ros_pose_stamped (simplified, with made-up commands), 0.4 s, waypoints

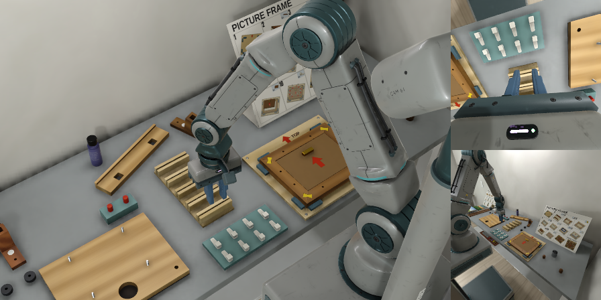R 428 147 122, -5 0 -100, 13 99 -1, 23. Base. Camera -302 643 1224, 55 -40 -73, -58 -81 0
pose: {position: {x: 0.4283, y: 0.1469, z: 0.1216}, orientation: {x: -0.066, y: -0.997, z: 0.002, w: 0.027}}
gripper: {position: 0.0225}
base: {forward: 0.0000, left: 0.0000, turn_left: 0.000}

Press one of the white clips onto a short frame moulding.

pose: {position: {x: 0.4283, y: 0.1465, z: 0.1215}, orientation: {x: -0.067, y: -0.997, z: 0.002, w: 0.027}}
base: {forward: -0.0153, left: 0.0000, turn_left: 0.000}
